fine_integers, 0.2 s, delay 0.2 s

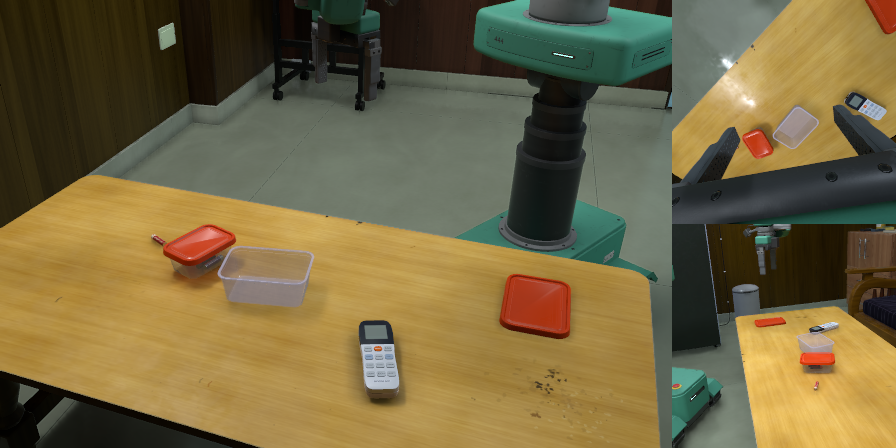R 679 -4 334, 0 0 -100, 0 100 0, 110. Camera 1404 794 680, -58 -65 -49, -75 66 0
67859,-414,33380,-10,-31407,-3,11000

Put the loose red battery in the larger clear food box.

67846,-479,30504,-9,-31405,-2,11000
